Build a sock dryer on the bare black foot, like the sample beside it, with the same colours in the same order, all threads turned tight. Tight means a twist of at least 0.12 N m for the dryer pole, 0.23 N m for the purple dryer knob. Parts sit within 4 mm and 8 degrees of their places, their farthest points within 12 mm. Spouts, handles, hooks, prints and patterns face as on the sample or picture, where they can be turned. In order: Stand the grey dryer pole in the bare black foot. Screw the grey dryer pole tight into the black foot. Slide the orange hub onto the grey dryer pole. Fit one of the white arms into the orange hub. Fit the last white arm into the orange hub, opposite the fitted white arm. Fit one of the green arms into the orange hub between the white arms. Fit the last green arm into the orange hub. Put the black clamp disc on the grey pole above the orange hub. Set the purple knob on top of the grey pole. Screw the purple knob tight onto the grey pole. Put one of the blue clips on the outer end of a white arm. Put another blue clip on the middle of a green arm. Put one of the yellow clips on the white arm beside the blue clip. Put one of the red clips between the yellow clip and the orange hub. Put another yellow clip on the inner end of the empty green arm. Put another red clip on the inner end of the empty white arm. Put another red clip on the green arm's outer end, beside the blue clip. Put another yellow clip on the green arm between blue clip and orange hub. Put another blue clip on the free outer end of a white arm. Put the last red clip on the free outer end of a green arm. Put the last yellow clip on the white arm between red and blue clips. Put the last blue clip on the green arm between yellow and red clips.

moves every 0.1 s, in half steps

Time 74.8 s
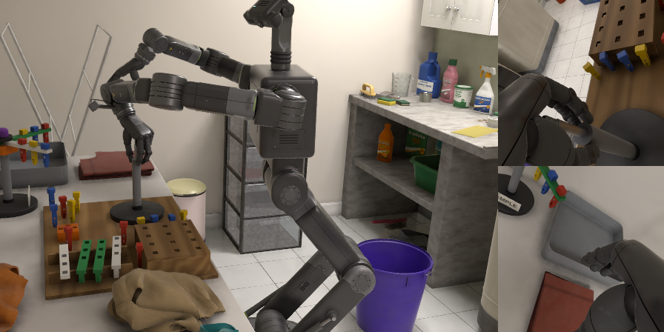C517 R395604770500600500401500488096t515488623i521606624m504606625r487607622l472604602e471579828 L419636685500600500419500558023t516474625i524436626m506436625r490457556l478458551e449575647

L501500496500476502500t500501500i500497500m500497500
L501500496500454502500t500504500i500494500m500495500r500501501l500500501
L499500494500426502500t499506499i500493500m500493500r500502504l500501504e501510476
L501498494500406502500t499504500m500495500l500501503
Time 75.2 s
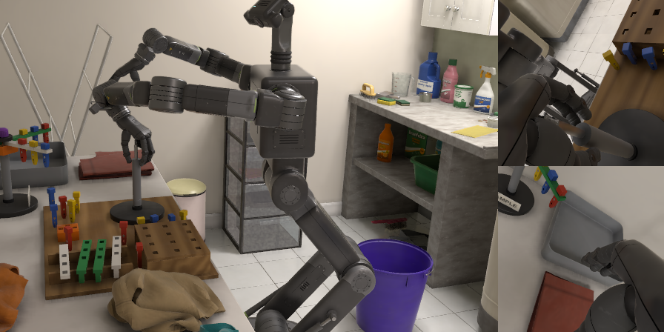C517 R395604769500600500401500488096t515488623i521606624m504606625r487607622l472604602e470579828 L419637685499600499403500524034t515478624i524430625m506430625r490459558l478459553e449577644

L501498496500392502500r500501506l501502505
L503498496500390500500i499499500r500501505l500500503e511506427
L505498497500390500500t500499500r500500504l500500503
L505496497500392500500r500500502e529488406
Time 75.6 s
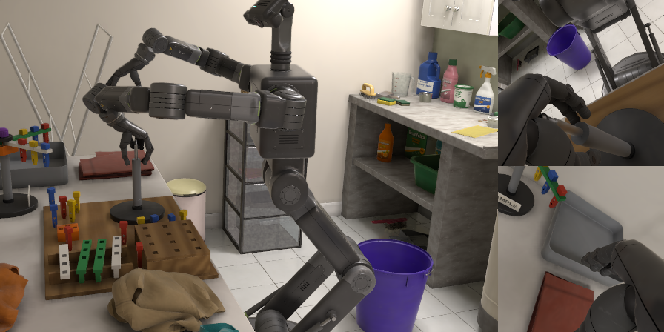C517 R395604769500600500401500488096t515488623i521606624m504606625r487607622l472604602e471579828 L419637685500600498414499450036t515479625i523428625m506428625r490459564l478460557e451578629

L505496497502390500500r500500502
L503498496502390500500l501500501e544482403
L504498499502390502500
L504498499500390502500e549456428
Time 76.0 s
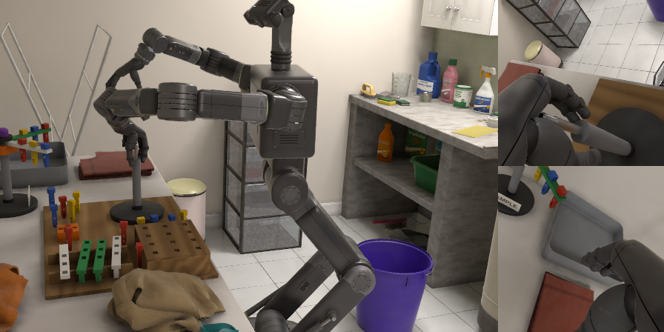C517 R395604769500600500401500488096t515488623i521606624m504606625r487607622l472604602e471579828 L419637684501600498464499407036t515479625i523428625m506428625r490460566l478460558e459574610

L504498499502394502500l500501501
L504498499502398502500e542418474
L504498501502408500500
L504496503502414500500e525366556
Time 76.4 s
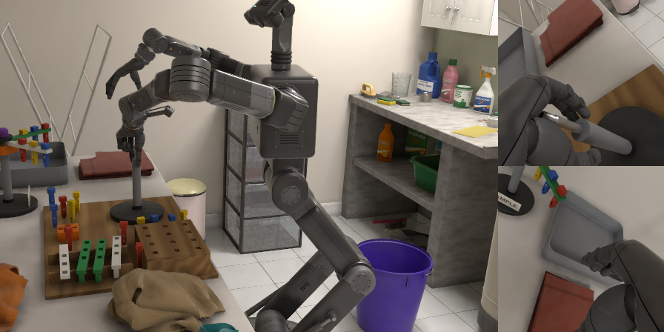C517 R395604769500600500401500488096t515488623i521606624m504606625r487607622l472604602e471579828 L419637684501600499534499406036t515479625i523428625m506428625r490460566l478461559e468559604

L504498503500422500500
L502496498500438502500e520374612
L503496496500458500500e514434570
L505498497502470498500e507478528
